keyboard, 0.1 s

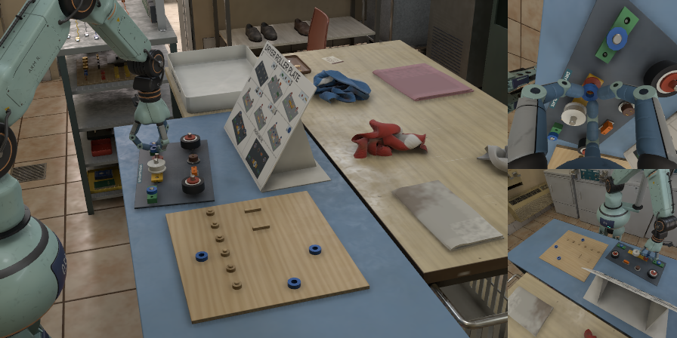R -304 774 1601, -1 100 0, 99 1 13, 19, tips 0 -22 133, 14 9 133, -13 8 133. Base. Camera 1685, -2 47 88, 100 4 0

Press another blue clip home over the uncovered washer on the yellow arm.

> f1 e1 x15 middle -1 1 1
